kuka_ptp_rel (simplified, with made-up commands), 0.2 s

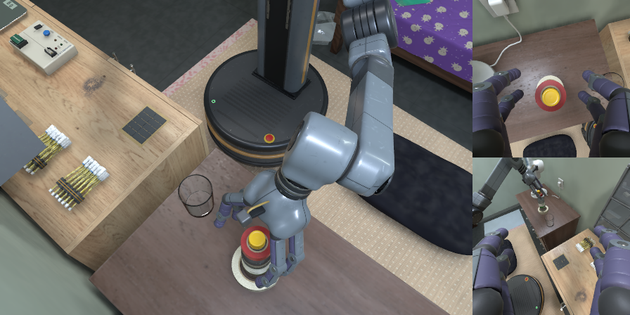R joints 47 35 -15 112 -97 89 -99, 580 -41 449, 35 73 -58, 87 -49 -9, 151, tips 22 -87 176, 22 87 176, -22 87 176, -22 -87 176. L joints 48 43 -1 57 -134 89 -125, 786 549 206, 44 -12 -89, -27 -96 0, 111, tips 22 65 176, 22 -65 176, -22 -65 176, -22 65 176. Torso joints 686. Camera 938 684 916, -34 -33 -88, -64 77 -4

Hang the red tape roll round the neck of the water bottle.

R: PTP_REL {A1 0.26, A2 -0.06, A3 -0.05, A4 -0.06, A5 0.02, A6 0.12, A7 0.13}
L: PTP_REL {A1 -1.00, A2 0.53, A3 1.81, A4 2.20, A5 -0.12, A6 1.91, A7 0.23}
L: GRIP(125.7)
L: SET_thumb({thumb_x 0.0, thumb_y 1.7, thumb_z 0.0})
L: SET_index({index_x 0.0, index_y -1.1, index_z 0.0})
L: SET_middle({middle_x 0.0, middle_y -1.3, middle_z 0.1})
L: SET_ring({ring_x 0.0, ring_y 1.4, ring_z 0.0})
SET_torso({t1 -1.5})
